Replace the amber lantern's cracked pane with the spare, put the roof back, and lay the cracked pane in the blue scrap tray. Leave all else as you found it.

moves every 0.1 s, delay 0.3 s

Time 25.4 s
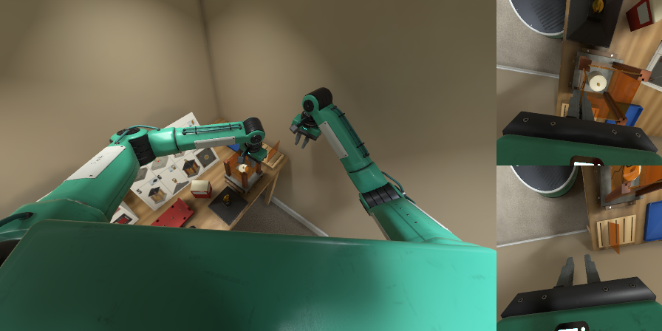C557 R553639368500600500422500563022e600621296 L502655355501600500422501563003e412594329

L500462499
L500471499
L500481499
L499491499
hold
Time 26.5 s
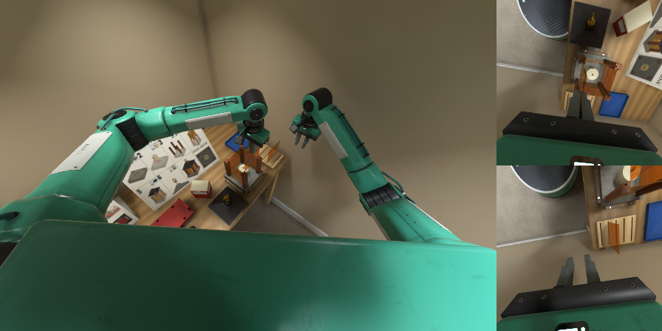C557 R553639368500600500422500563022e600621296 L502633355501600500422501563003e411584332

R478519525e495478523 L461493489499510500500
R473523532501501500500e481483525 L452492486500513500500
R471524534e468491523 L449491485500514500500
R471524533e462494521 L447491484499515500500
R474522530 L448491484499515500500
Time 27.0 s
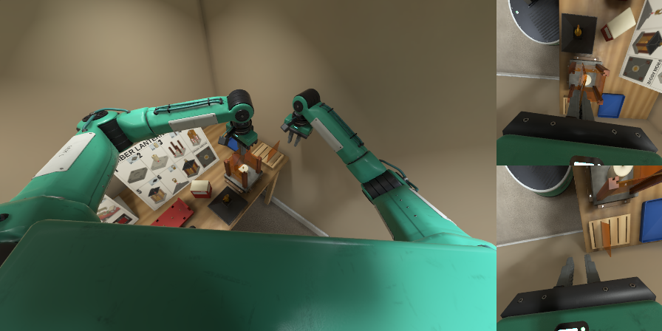C557 R544648379500600500422501563022e598612305 L486631350500600501432499573003e396582328

R481516522 L448491484500515500500
R489510513 L448491484500515501500
R495503506 L449491484500514501500
L449491484500514500500
L448491483500515500500
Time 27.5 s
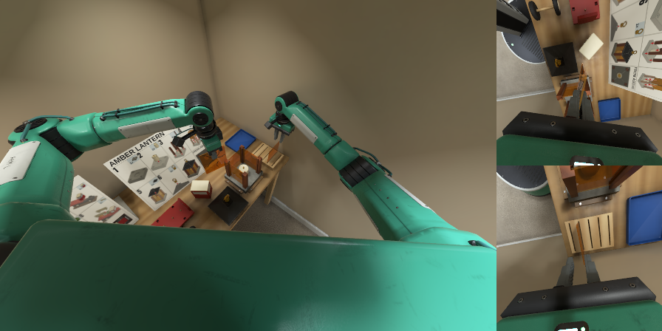C557 R534658393500600500423501563022e584609313 L460627342501600501454500589003e372576313

R501499498 L449491484500515501500
L453492486500513501500e469482459
L458493487499512500500
L469494490499509500500
L482495493500506501500
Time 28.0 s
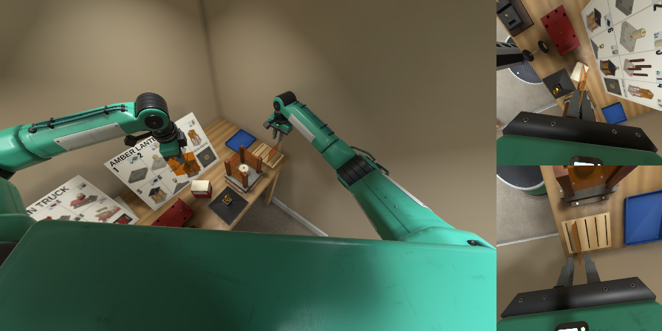C557 R533658393500600500423500563022e583609314 L433623335500600501479499598003e351568291

L492497497
hold
hold
hold
hold
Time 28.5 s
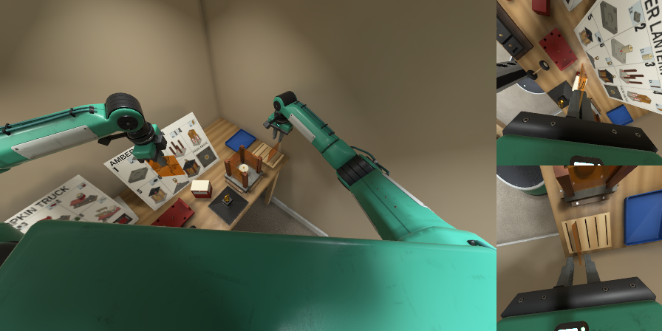C557 R533658394500600500423500563022e583609314 L423621332500600501488499599003e345564281

hold
hold
R502500499 L502498498
hold
R502499499 L502499499
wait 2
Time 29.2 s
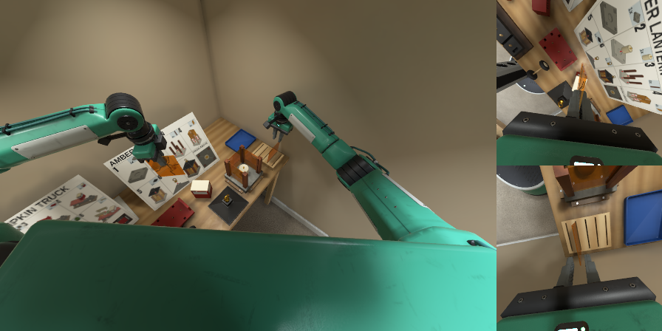C557 R533658394500600500423500563022e583609314 L423621332500600501488499599003e345564281

R499503496
R496509493
R495518491500499501500
R495524492
R498529494
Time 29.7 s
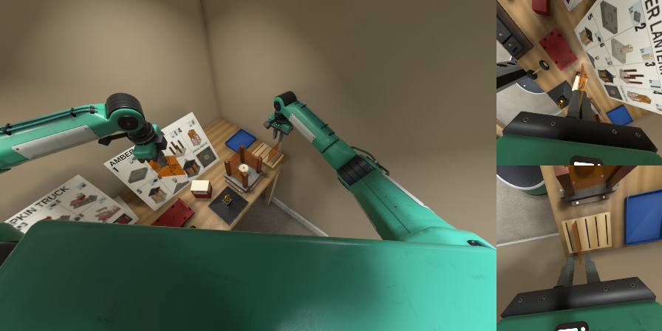C557 R533659393500600500423500563022e583611313 L423621332500600501488499599003e346564281

R500529497
R501523498
R501515498
R501507499
hold
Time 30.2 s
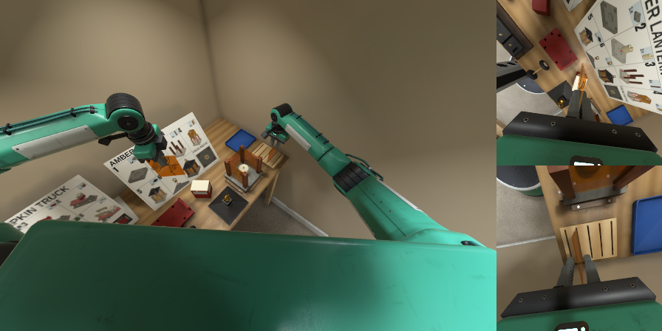C557 R531673390500600500422500563022e580615310 L423621332500600501488499599003e346564281

hold
R500499499500500500478
hold
hold
hold
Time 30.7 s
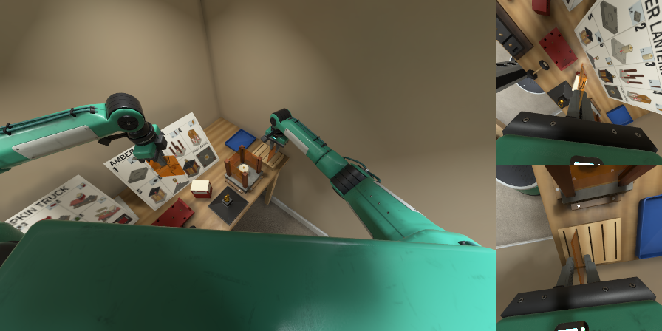C557 R531676390499600500422500563018e580616310 L423621332500600501488499599003e346564281

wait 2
R501491499
R501483499
R502472499
R502467498e506488507 L501498498
R501470499e505488507
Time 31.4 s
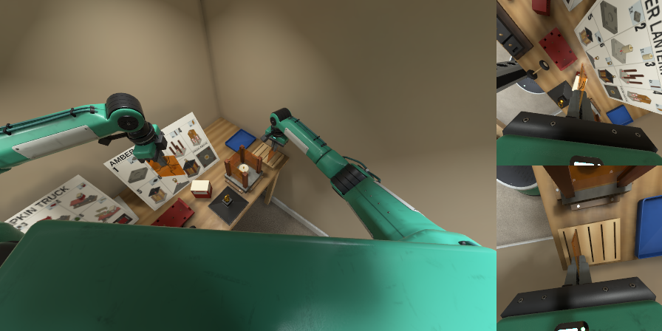C557 R531673390499600500422499563002e580615310 L423621332500600501488499599003e346564281

R501478499
R500489499
hold
hold
R501499498
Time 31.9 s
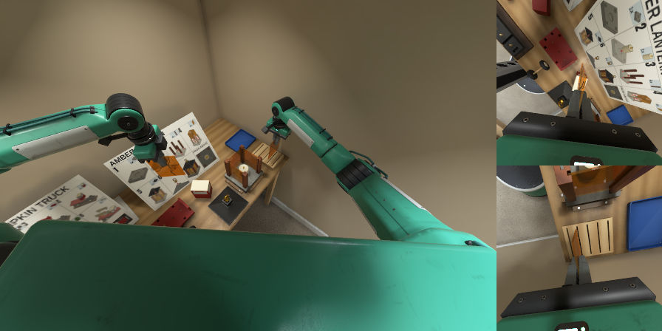C557 R531661390500600500422500563002e583612312 L423621332500600501488499599003e346564281

R501498498
R501493498
R500485498
R498472496
R497461494
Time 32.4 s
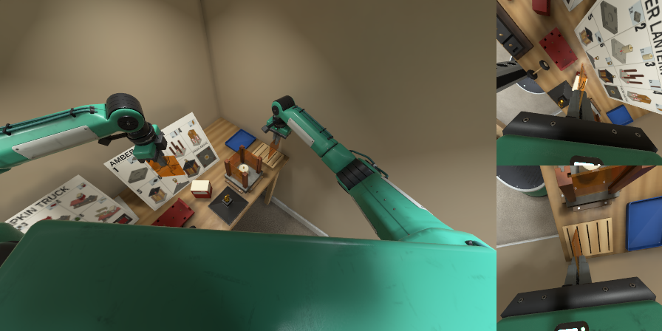C557 R531660390500600500422500563002e583612312 L423621332500600501488499599003e346564281

R496452493
R494449491e502483511
R488454484e507478512
R481464476e512474512
R474479467e512476510
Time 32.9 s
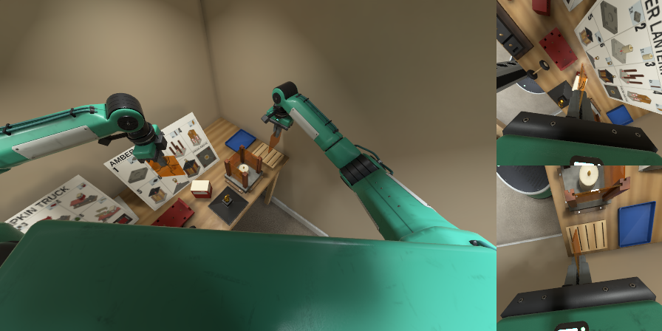C557 R529640388500600500422499563002e585607315 L423621332500600501488499599003e345564281

R469492461e509480508
R467502458499500500500e504484507
R467505457e499488506
R469506460e495491506
R473505465500500500500e491498504
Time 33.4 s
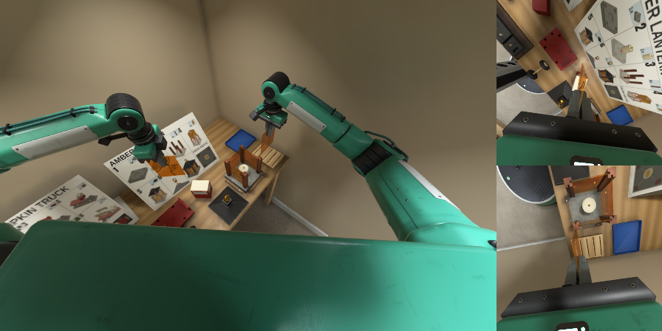C557 R515631371500600501422500562002e591596319 L423621332500600501488499599003e345564281

R480503474
R488502483
R495501491
hold
hold
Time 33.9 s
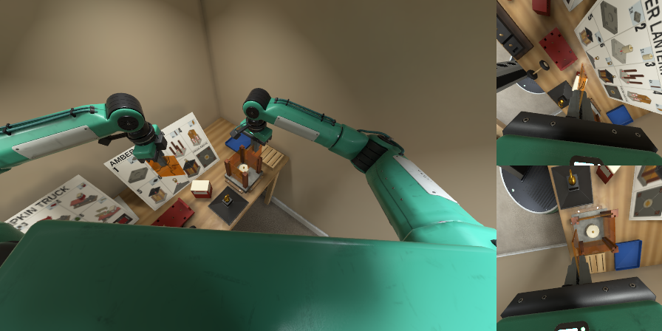C557 R503634356501600500422500562002e588595321 L423621332500600501488499599003e346564282

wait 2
R500500499
R500502498
R500503498500500501500
R500504498
R500504498
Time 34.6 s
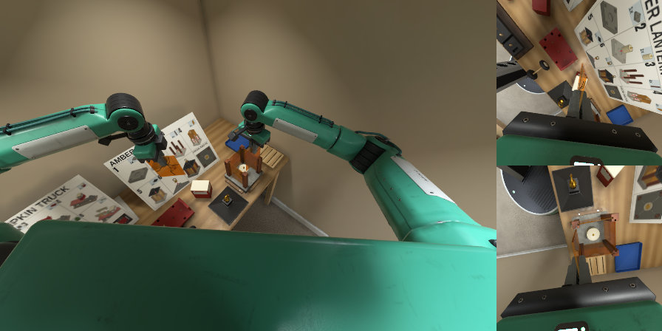C557 R502634355501600500422501562002e588596320 L423621332500600501488499599003e346564281

R500505498
R501505498
R501505499
R501503499
hold
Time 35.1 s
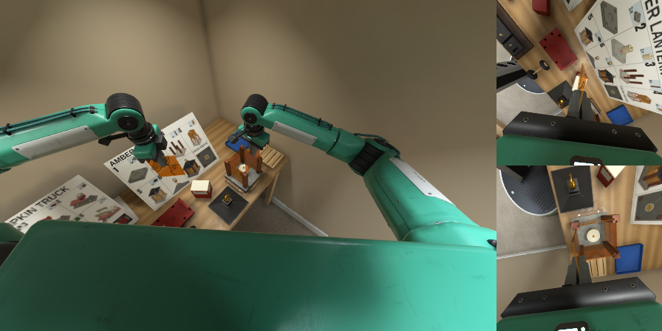C557 R502637355500600500422500562002e588597320 L423621332500600501488499599003e346564281

hold
hold
R501504499
R501511499
R501522499
R501531499
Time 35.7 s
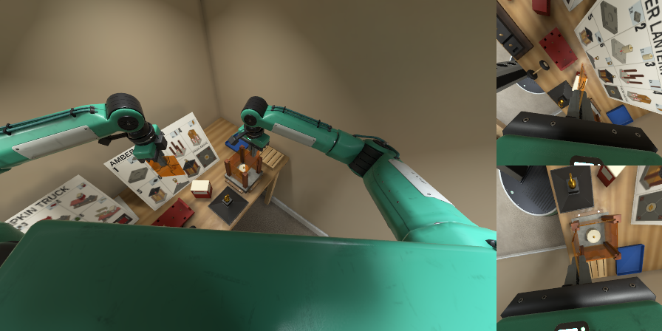C557 R502639355500600500422500562002e588598319 L423621332500600501488499599003e346564281

R502536498
R502535499e498512493
R502536499e497511494
R501534498e496512494
R501528498500500500500e496511495
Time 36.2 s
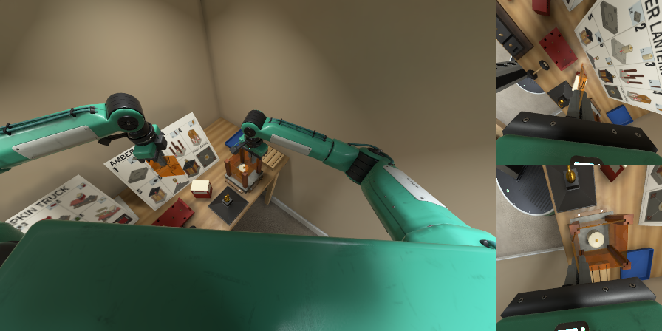C557 R502653355500600500422500562002e587603316 L423621332500600501488499599003e346564281

R501519499
R501513499
R501508499
R501503499
hold
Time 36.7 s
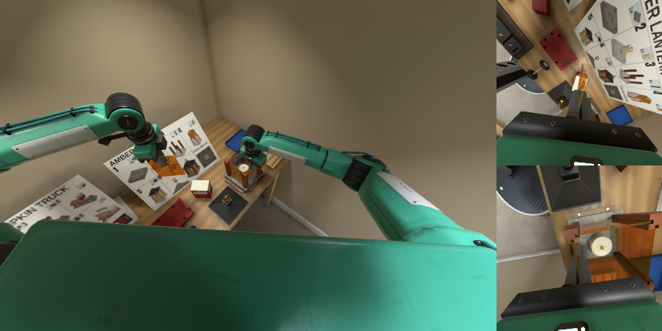C557 R502669355500600500422500563002e586609313 L423621332500600501488499599003e346564281

hold
R501500499500500500520
hold
hold
hold
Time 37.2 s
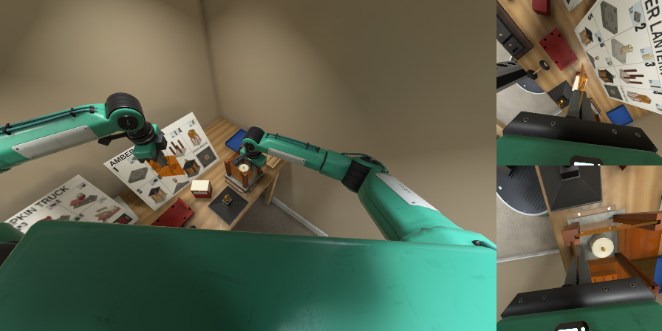C557 R502670355500600500422500563011e586610313 L423621332500600501488499599003e346564282

R500495499
R500490499
R500480499
R501469499
R499465497500500500504
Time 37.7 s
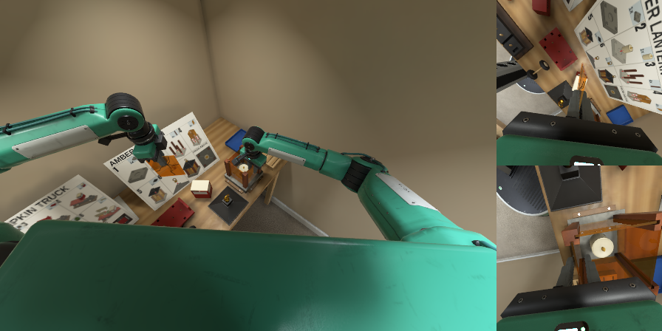C557 R502668355500600500422500563022e586609313 L423621332500600501488499599003e346564281

R495470492e499489507
R487480484500500500517e493494505
R478491474e486502502
R471501466500500500517e480510499
R468507462e477513498
